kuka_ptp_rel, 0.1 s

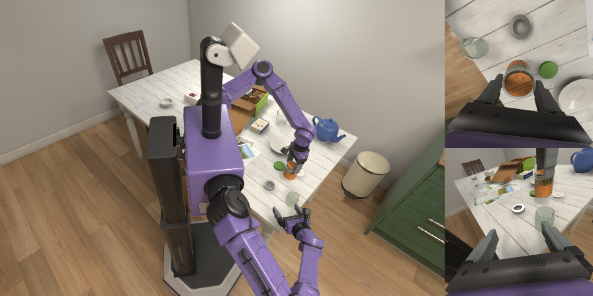R joints 60 69 82 115 142 41 -117, 368 -95 78, -3 93 -37, 100 4 0, 91. L joints 115 29 52 106 86 72 -131, 468 110 124, 1 0 -100, -7 100 0, 65. Torso joints 734. Base. Camera -16 -579 966, 13 70 -70, 99 -14 4

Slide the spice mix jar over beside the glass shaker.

R: PTP_REL {A1 -0.37, A2 -2.44, A3 -0.50, A4 -2.09, A5 -0.87, A6 2.70, A7 -2.11}
L: PTP_REL {A1 0.40, A2 -1.33, A3 0.77, A4 3.24, A5 -0.68, A6 -0.77, A7 -5.76}
L: GRIP(53.0)
